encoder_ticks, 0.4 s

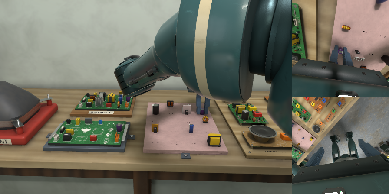R joints 131 20 -93 96 -50 97 -102, 352 -27 372, 0 0 -100, 0 -100 0, 110. L joints 41 53 -37 86 61 -97 -131, 481 394 15, 0 0 -100, -51 86 0, 15. Torso joints 332. Base. Camera -282 120 372, 78 52 -36, 55 -83 0
3541,2271,995,3142,1478,3149,889,110,2510,2646,1630,3022,2747,941,552,15,332,0,0,2048

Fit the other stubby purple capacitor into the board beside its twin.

3541,2271,995,3142,1478,3149,890,110,2522,2667,1647,3051,2768,906,582,11,332,0,0,2048
